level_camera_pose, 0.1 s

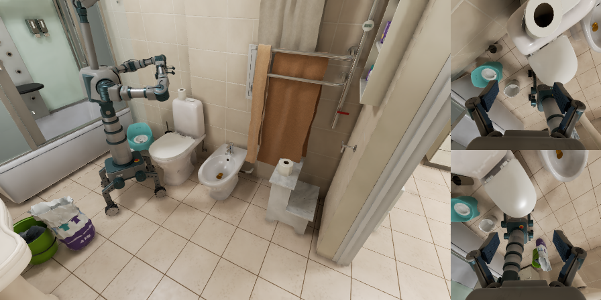R -482 595 1659, 0 100 0, 50 0 -86, 96. L -552 665 2044, 8 100 3, 44 -1 -90, 96. Base. Camera 1621, 1 58 82, 100 -1 0
R379649665500600500550500414096 L362666761508600503544499410096 B500500500

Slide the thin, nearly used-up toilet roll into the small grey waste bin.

L375668764512599505542500409096
